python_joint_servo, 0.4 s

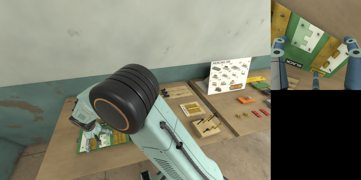R joints -50 35 103 -9 38 -34, 309 385 895, 0 1 -100, 0 100 1, 142, tips 0 -88 143, 76 45 143, -76 44 144. Torso joints 285. Base. Head -12 46. Camera 51 194 1538, 68 -14 -72, -20 -98 0
arm.servo_j([-0.864, 0.604, 1.801, -0.149, 0.658, -0.588])
arm.gripper.move(0.142)
arm.move_thumb(0.000, -0.088, 0.143)
arm.move_index(0.076, 0.045, 0.143)
arm.move_middle(-0.076, 0.044, 0.144)
torso.move(0.285)
base.move(0.000, 0.000, 0.000)
head.move(-0.201, 0.800)

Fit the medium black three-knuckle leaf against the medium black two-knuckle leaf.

arm.servo_j([-0.854, 0.564, 1.808, -0.142, 0.690, -0.603])
arm.move_index(0.076, 0.044, 0.143)
arm.move_middle(-0.076, 0.044, 0.143)
head.move(-0.200, 0.799)
